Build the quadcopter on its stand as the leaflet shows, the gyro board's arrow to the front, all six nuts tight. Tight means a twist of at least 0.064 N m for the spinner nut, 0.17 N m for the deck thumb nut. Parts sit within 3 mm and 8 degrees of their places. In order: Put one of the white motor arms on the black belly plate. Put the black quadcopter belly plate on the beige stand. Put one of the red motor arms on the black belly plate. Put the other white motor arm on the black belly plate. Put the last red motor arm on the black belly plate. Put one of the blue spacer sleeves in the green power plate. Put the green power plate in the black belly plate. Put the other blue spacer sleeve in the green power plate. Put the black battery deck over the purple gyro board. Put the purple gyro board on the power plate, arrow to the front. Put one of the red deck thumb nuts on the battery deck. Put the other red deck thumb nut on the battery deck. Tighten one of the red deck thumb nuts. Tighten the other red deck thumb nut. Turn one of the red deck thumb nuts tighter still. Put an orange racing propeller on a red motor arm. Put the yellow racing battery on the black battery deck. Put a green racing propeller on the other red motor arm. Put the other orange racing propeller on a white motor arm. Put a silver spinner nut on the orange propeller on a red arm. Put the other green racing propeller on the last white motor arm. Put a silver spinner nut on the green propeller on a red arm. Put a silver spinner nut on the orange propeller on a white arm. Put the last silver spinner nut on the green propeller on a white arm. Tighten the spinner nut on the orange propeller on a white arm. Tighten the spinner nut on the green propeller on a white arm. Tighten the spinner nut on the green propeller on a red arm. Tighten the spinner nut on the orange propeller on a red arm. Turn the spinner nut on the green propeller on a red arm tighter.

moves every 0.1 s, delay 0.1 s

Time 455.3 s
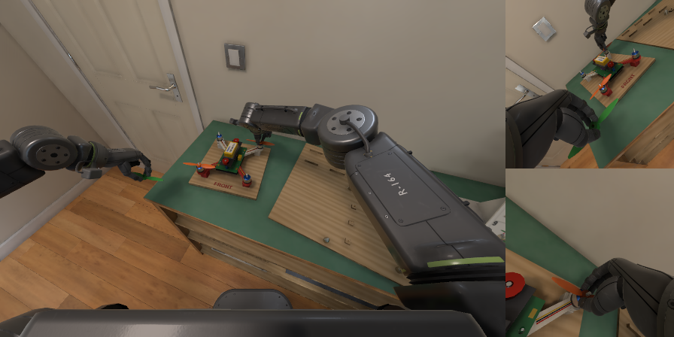C551 R507625385500600500546500589012t513526605i520549605m505553605r492536547l482535543e544558309 L419605323506600495456498410009t512472604i520451605m506449605r491464547l482465543e370559239 E500550

R502500499t500496500i500506500m500505500
Rt500495500i500510500m500507500r500500501l501498502
Ri500510500m500508500r500498505l501498505
Ri500504501m500504501r500499504l500499503
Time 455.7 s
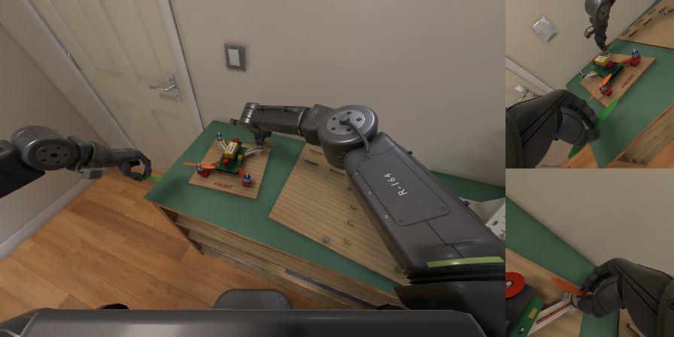C551 R507625385500600500546500589023t513522605i520557605m505558605r492536547l482534544e544559309 L419605323506600495456498410009t512472604i520451605m506449605r491464547l482465543e370559239 E500550

Rm500499501r500498504l500500502 L502499499
R501491498i500498500m500497500r500499504l500500501 L509499500
R501482498r500499504 L520500503
R505469495500499500500r500500503l500500501 L536501507501501500500
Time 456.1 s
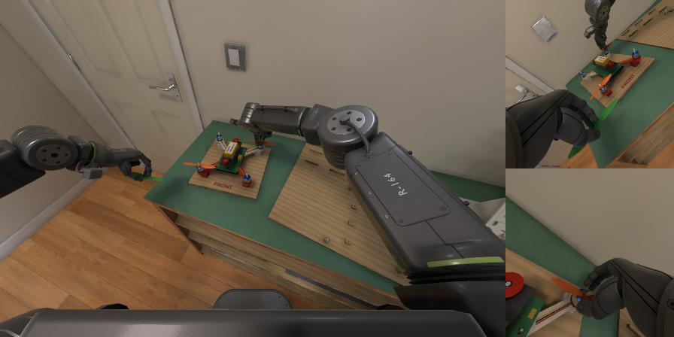C551 R507624385500600500546500589025t513521605i520558605m505559605r492534553l482533547e545557309 L420605323506600495456498410009t512472604i520451605m506449605r491464547l482465543e370558241 E500550

R510459491500496500500l500500501 L551502510
R522459481500492500500l500500501 L562502512502501501500t503490497
R534466471500487500500l500500501 L567502512t503489497m499504498
R544478462499483500500l500500501e572469485 L569501513502501500500e524482561
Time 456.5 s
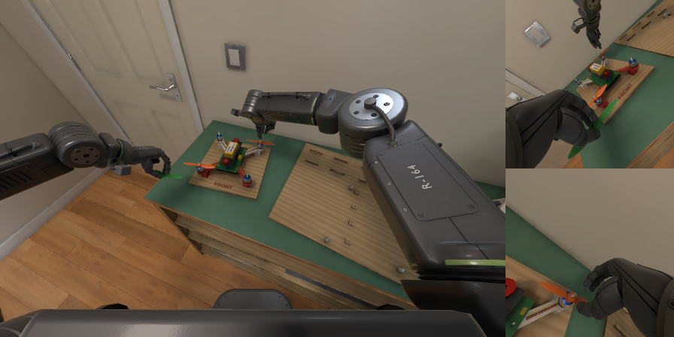C551 R511612382500600501541499591025t513520605i520558605m505558605r492534555l482533548e559546308 L437606327505600495455498411009t512472604i520451605m506450605r491464547l482465543e374553257 E500550

R549487457499481501500l501500502e574476479 L569502513502501500500e531483562
R550494455499481500500e572483473 L569502513502501500500e536485561
R550496454499481500500e570490468 L568502513502501500500e542490559
R549497454499481500500e567494463 L568502513e546493556
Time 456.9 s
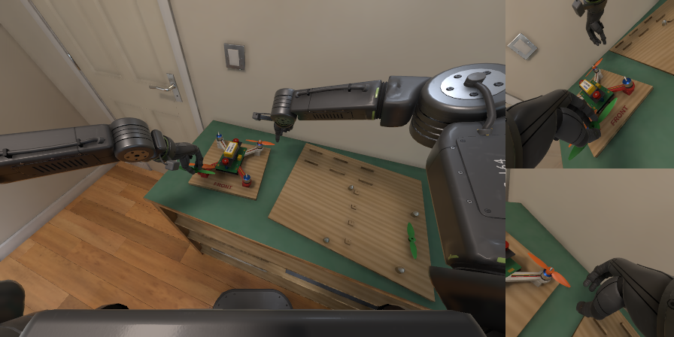C551 R529607366500600501518499598025t513520605i520558605m505558605r492534555l483533550e584539299 L463607333504600497454499411009t513472605i520451605m505450604r491464547l482465543e385547278 E500550

R550497454498480500500e564499458 L568503513502501500500e551496552
R550498454498480500500e561503452 L566508513e552502548
R549498455499480500500e559511447 L561515512503501500500e552508541
R549498455499480500500e556520442 L546520509
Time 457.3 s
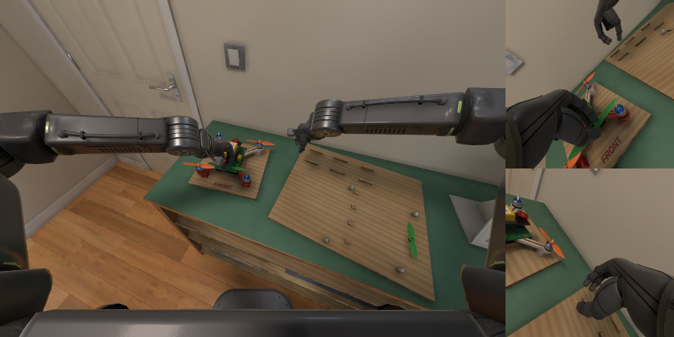C551 R544606352500600501497499600025t513520605i520558605m505558605r492534555l483533550e606539283 L483609337503600498453499412009t513472605i520451605m505450604r491464547l482465543e403547295 E500550

R549497455499480500500 L528523505502500499500
R548497455499480500500 L512518502
R548497455499481500500e537531429 L503512500
R547497456499481500500 L500506500t500493498i499506498m500501500
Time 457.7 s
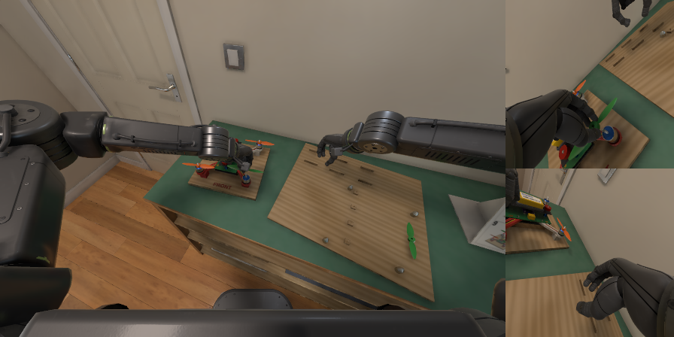C551 R561606337500600501473499596025t513520605i520558605m505558605r492534555l483533550e622548259 L493616339504600499453501412009t513472605i520451605m505450604r491464547l482465543e409552300 E500550

R546497458499482500500 L499504499
R538498465499484500500 L499503499
R528498474500488500500 L499503499t501493498
R516499484
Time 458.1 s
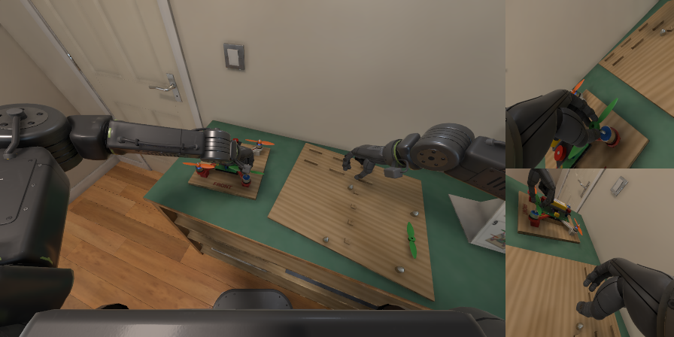C551 R577604323499600501453499588025t513520605i520558605m505558605r492534555l483533550e628558239 L493618340504600500453502412009t512472604i520451605m505449605r491464547l482465543e409553300 E500550

R507500492499496500500 L498502500
hold
L499502499
L499501499
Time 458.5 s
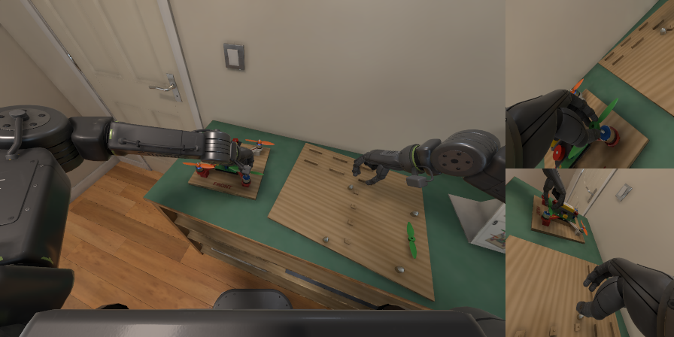C551 R579604321499600500450500587025t513520605i520558605m505558605r492534555l483533550e628560237 L493618340504600500453501412010t512472604i520451605m505449605r491464547l482465543e410553300 E500550

hold
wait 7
R498499499 L498499499
hold
hold
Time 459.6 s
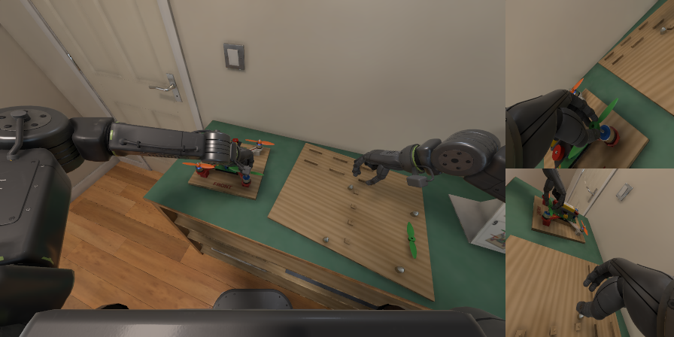C551 R579604321499600500450500587025t513520605i520558605m505558605r492534555l483533550e628560237 L493619340504600500453502412010t512472604i520451605m505449605r491464547l482465543e409553300 E500550

R498499499
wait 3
L499500498501501500500
L500501498501502499500
L500503498
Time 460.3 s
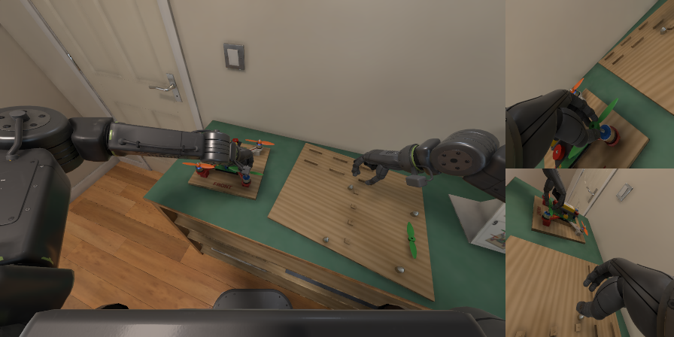C551 R579604321499600500450500587025t513520605i520558605m505558605r492534555l483533550e628560237 L493619340504600500452502412010t512472604i520451605m505449605r491464547l482465543e409553300 E500550

L500505498
L499506498
L499507499
L499506499
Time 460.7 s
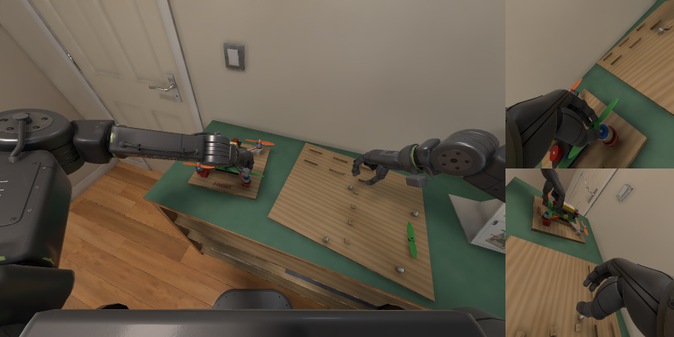C551 R579604321499600500450500587025t513520605i520558605m505558605r492534555l483533550e628560237 L493620339505600500451502413010t512472604i520451605m505449605r491464547l482465543e409555300 E500550

L499506499
L499506499
L499506499
L499506499
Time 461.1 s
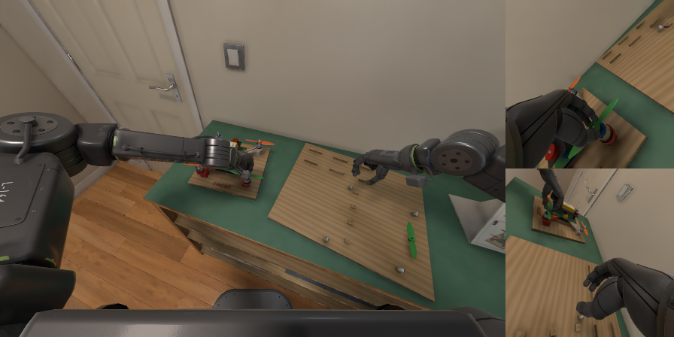C551 R579604321499600500450500587025t513520605i520558605m505558605r492534555l483533550e628560237 L493623339505600500451502413010t512472604i520451605m505449605r491464547l482465543e409557300 E500550

L499506499
L499504499
L499502499
hold
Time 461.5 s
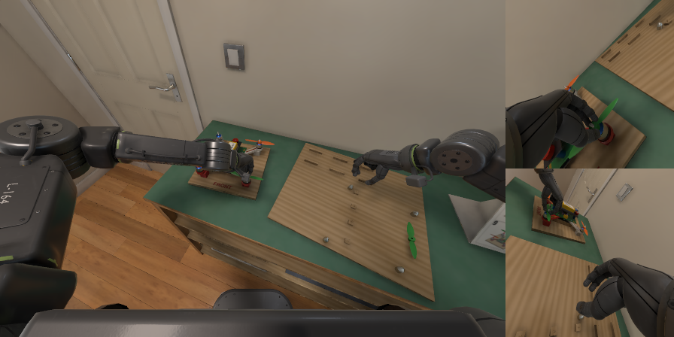C551 R579604321499600500450500587025t513520605i520558605m505558605r492534555l483533550e628560237 L493625339505600500451503413009t512472604i520451605m505449605r491464547l482465543e410558300 E500550

hold
Lt501496499i499503499
Lt500499500i500501500m500501500
Lt500501500i500499500m500499500
Lt500501500i500498500m500498500
Lt500502500i500498500m500497500
Lt500503500i500497500m500497500
Lt501506500i500493500m500493500r500501502l500501502
Lm500492500r500502503l500501503
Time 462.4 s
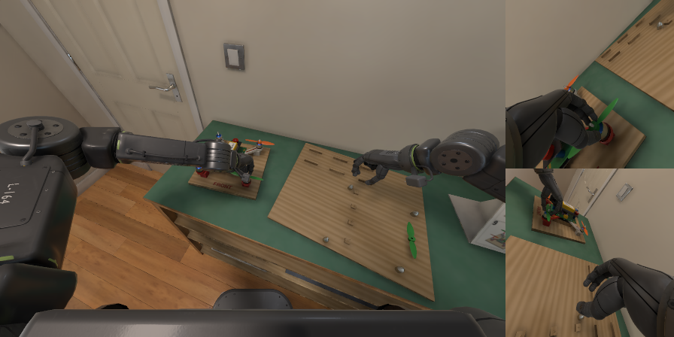C551 R579604321499600500450500587025t513520605i520558605m505558605r492534555l483533550e628560237 L493625339505600500451503413018t511477605i520446605m505445605r491464547l482465543e410558300 E500550

Lt501503500m500495500r500502505l501502503
Lm501500500r500501503l501501504
L499496499m500502500
L499488499r500500502l500500503e501491500
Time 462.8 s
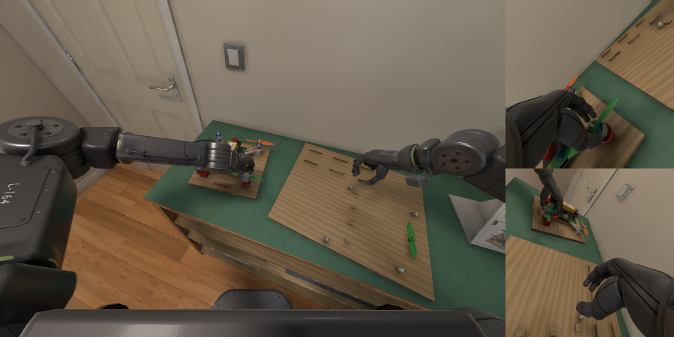C551 R579604321499600500450500587025t513520605i520558605m505558605r492534555l483533550e628560237 L493625339505600500451503413025t512480605i520442605m505441605r491466552l482467548e409558300 E500550

L499477499e499484499
L499466499e499477498
L499461498r500500502l501500501e496476496
L499464498e497479496
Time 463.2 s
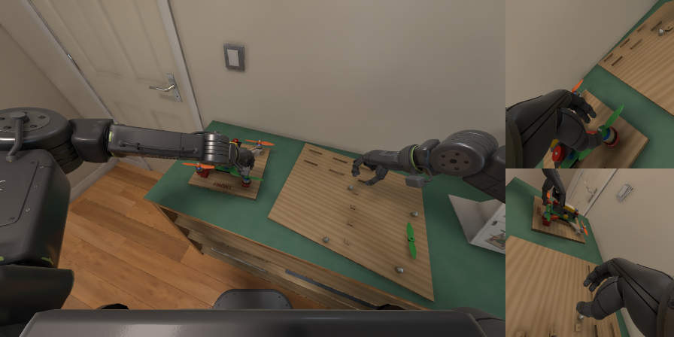C551 R579605321499600500450500587025t513520605i520558605m505558605r492534555l483533550e628560237 L493615339505600501451503413025t512480605i520442605m505442605r491466554l482467549e409551300 E500550

L499473499e499484497
L500484499
hold
hold
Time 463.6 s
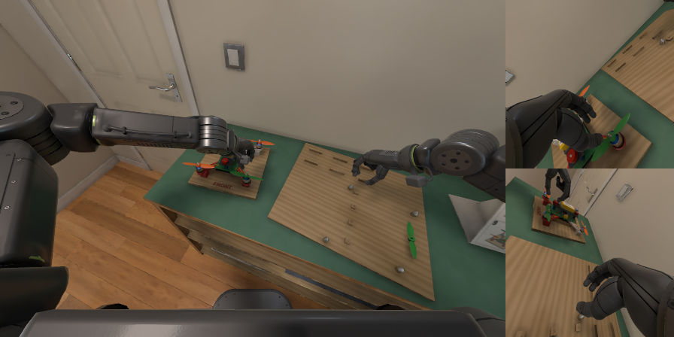C551 R579604322499600500450500587025t513520605i520558605m505558605r492534555l483533550e628560237 L493608339505600500451503413025t512480605i520442605m505442605r491466555l482467550e408547299 E500550

hold
hold
B498497493
B493491478
B487483461
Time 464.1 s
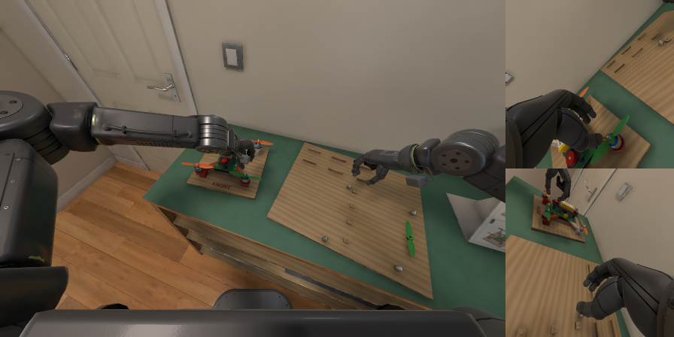C551 R579604321500600499450500587025t513520605i520558605m505558605r492534555l483533550e630560236 L494608339505600500451503413025t512480605i520442605m505442605r491466555l482467550e410547298 E500550

B482477448
B479474439
B478473434
B479473436
